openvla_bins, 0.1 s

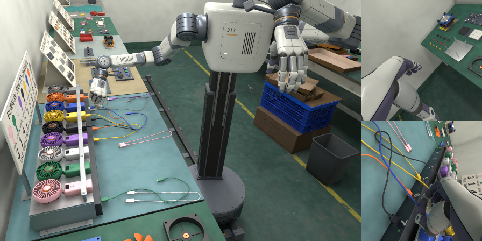R -421 -64 1345, -46 83 31, 40 51 -76, 0, tips 18 41 106, 19 53 108, 6 45 63, -10 43 56, -22 42 52. L 262 -115 747, -5 84 54, -4 -54 84, 96, tips 15 12 123, 21 -106 124, 4 -106 125, -13 -107 122, -28 -104 102. Base. Camera 791, 5 -84 -54

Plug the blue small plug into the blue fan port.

127 128 128 128 128 128 0 128 128 128 128 128 128 128 128 128 128 128 128 128 128 128 128 128 128 128 128 128 255 128 128 128 128 128 128 128 128 128 128 128 128 128 128 128 128 128 128
